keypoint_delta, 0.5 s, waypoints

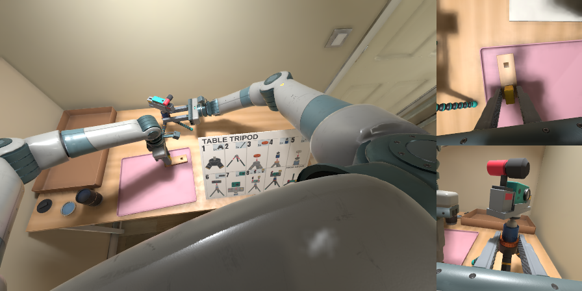R -255 673 538, -99 13 -10, -10 0 100, 40. L -242 759 349, 0 100 0, 26 0 -97, 34. Base. Camera 1611, 0 87 49, 100 0 0

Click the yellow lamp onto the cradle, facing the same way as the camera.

R500500500498500509500500490 L500500500493499524506499476 B500500500
